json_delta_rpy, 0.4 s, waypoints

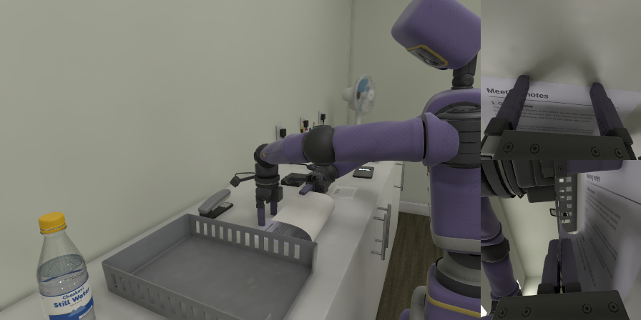R 400 -8 66, 10 99 -8, 6 -8 -99, 2. L 478 68 13, 0 0 -100, 0 -100 0, 68. Camera 110 810 387, 50 -83 -24, -86 -51 -4

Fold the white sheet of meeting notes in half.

{"right": {"position": {"x": 39.2, "y": -0.3, "z": -17.7}, "rotation": {"roll": 0.6, "pitch": -1.5, "yaw": 0.0}, "grip": 0.00}, "left": {"position": {"x": 0.0, "y": 0.1, "z": -0.9}}}
